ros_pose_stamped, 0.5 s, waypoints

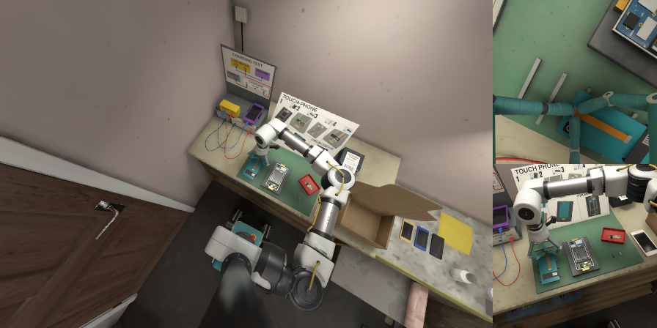R 526 127 803, 0 0 -100, -100 6 0, 8, tips 0 -9 168, 10 5 168, -10 5 168. Camera 134 22 1755, 32 16 -93, 45 -89 0
pose: {position: {x: 0.5259, y: 0.1273, z: 0.8029}, orientation: {x: -0.686, y: 0.728, z: -0.001, w: 0.002}}
gripper: {position: 0.0084}
thumb: {thumb_x: 0.0000, thumb_y: -0.0094, thumb_z: 0.1683}
index: {index_x: 0.0103, index_y: 0.0053, index_z: 0.1680}
middle: {middle_x: -0.0095, middle_y: 0.0051, middle_z: 0.1682}

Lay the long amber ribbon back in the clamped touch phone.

pose: {position: {x: 0.5257, y: 0.1261, z: 0.8085}, orientation: {x: -0.686, y: 0.728, z: -0.001, w: 0.002}}
gripper: {position: 0.0000}
thumb: {thumb_x: 0.0000, thumb_y: -0.0060, thumb_z: 0.1648}
index: {index_x: 0.0053, index_y: 0.0029, index_z: 0.1644}
middle: {middle_x: -0.0051, middle_y: 0.0031, middle_z: 0.1646}
